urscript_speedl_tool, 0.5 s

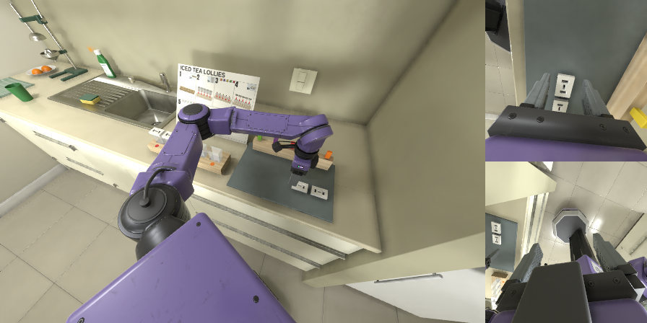R 361 243 -54, 0 100 0, 15 0 -99, 94. L 190 488 342, -1 100 -1, 37 1 93, 56. Head 46 50. Camera 562, 0 77 64, 100 0 0

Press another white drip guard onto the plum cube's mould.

speedl(in_tool([0.000, 0.000, 0.000, 0.00, 0.00, 0.00]), a=5) # right
rq_move(0) # right
speedl(in_tool([-0.023, 0.000, 0.016, 0.00, 0.00, 0.00]), a=5) # left
rq_move(104) # left
set_head([0.00, 0.00])
